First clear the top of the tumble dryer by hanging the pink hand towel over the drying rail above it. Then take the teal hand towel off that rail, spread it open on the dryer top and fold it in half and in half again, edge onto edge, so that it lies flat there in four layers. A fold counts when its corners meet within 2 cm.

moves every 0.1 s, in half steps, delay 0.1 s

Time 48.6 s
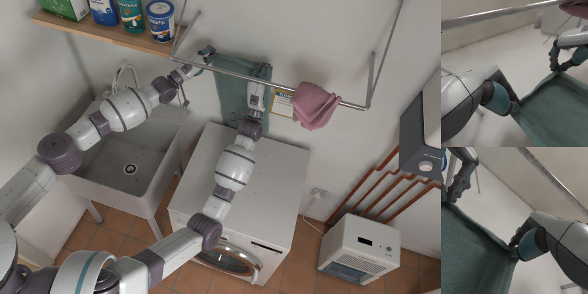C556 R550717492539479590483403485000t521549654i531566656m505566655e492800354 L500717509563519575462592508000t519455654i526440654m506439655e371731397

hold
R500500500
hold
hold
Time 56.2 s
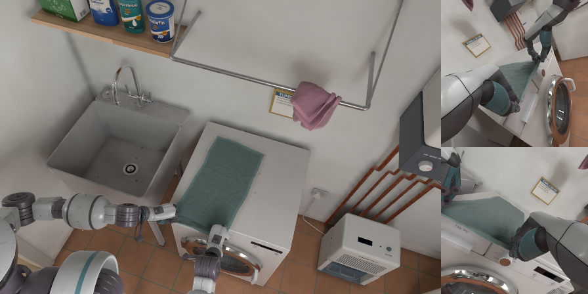C556 R508847366512594531535467588000t521548654i531566655m505565654e473814214 L457846383525596511413527459000t519456655i526441653m506440654e306808379

hold
Rt503526490i498485493m501494497 Lt505472490i503511495m500504497
Rt502507496i499500498m501506500 Lt503490495i503495500m500491499
Rt501487499i499515500m500516500 Lt502509499i502480502m500475503
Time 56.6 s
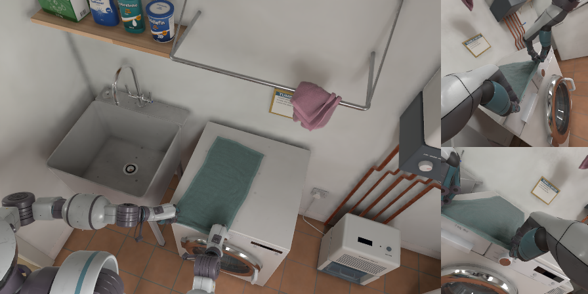C556 R508847366512594531535467588000t521548654i531566655m505565654e473814214 L457846383525596511413527459000t520456655i527440654m506440654e306808379

Rt501482500i499512499m500513500 Lt500517500i500478501m500481501
Rt501479500i499518499m500516500 Lt501519501i500480500m500485500
Rt500490500i500510500m500508501 Lt500509500i500490499m500493499
Ri500505500 Lm500496500
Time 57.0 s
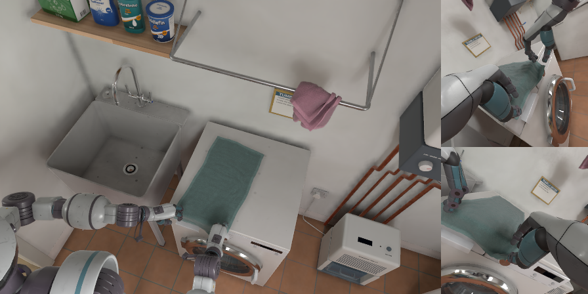C556 R508847366512594530535467588028t522533654i530581654m506581654e473814214 L457846383525596511413527459029t521468654i530418655m506418655e306808379

Rt500501500
hold
hold
R500492500503498499500 L500492500500496500500
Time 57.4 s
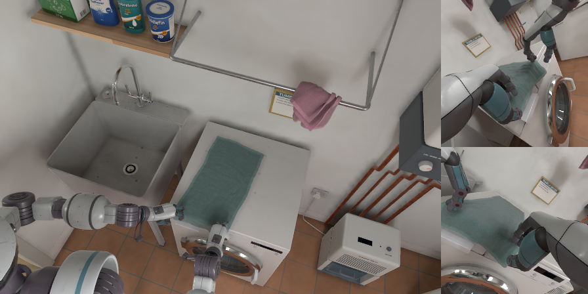C556 R508847366512594530535467588036t522530653i530586654m506586655e473814214 L457846383525596511413527459036t521470653i530414654m506414655e306808379

R500480500505496499500 L500480500499492502500
R501468498506492497500 L503466499499488506500e522492510
R501456498508490498500 L503456499497484510500e533486514
R502452497510488499500 L505450499497482510500e538486515
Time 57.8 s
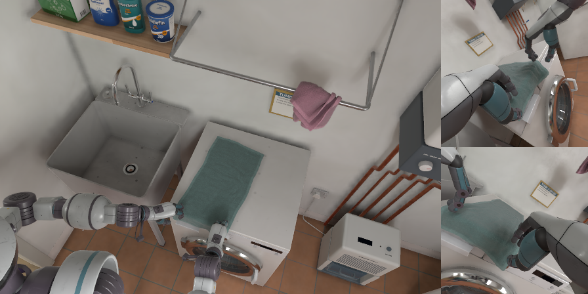C556 R508843366512593534531464588035t522530653i530586654m506586655e475811212 L457842383523597512415525455036t521470653i530414654m506414655e308808380

R501452498511488497500 L504450498497482510500
R501466498508492498500 L503464499498486508500
L500482500
R500498500
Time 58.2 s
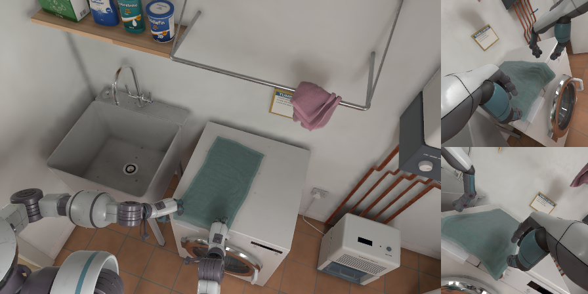C556 R508834366511591541524458587035t522530653i530586654m506586655e481803208 L458833383515598512419519444036t521470653i530414654m506414655e315805382

hold
hold
R504500516497500501500 L501500503
R509502537496502500500 L501500507500498500500
